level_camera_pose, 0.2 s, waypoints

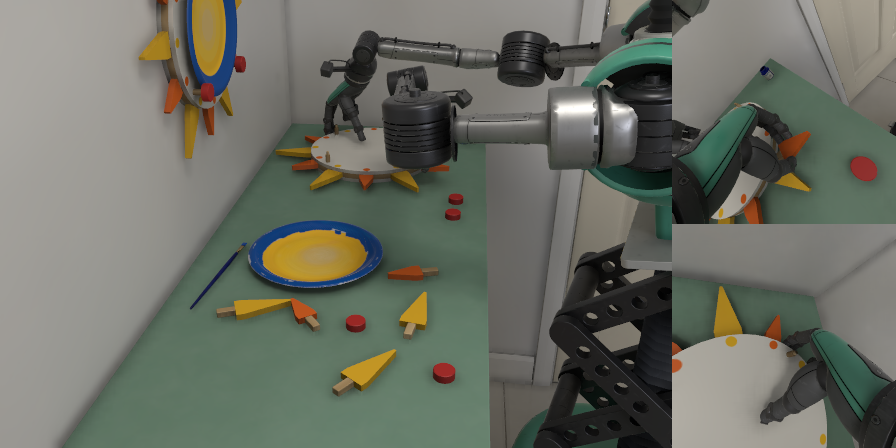R 8 569 1552, 14 98 -15, -61 20 77, 96, tips 15 -12 123, 24 106 124, 6 107 126, -10 40 66, -21 39 60. L 176 554 1334, 0 100 0, -41 0 -91, 24, tips 15 -28 124, 24 -66 125, 7 -68 125, -10 -42 56, -22 -41 51. Base. Camera 603, -1 46 89, 100 3 0
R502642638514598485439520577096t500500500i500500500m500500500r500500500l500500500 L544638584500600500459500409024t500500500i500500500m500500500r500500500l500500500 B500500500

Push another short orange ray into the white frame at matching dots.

R502642638514598486438520576096i501500500r500500499 L549638587500600500443500418010t501489497i499506498m500504499l501501501
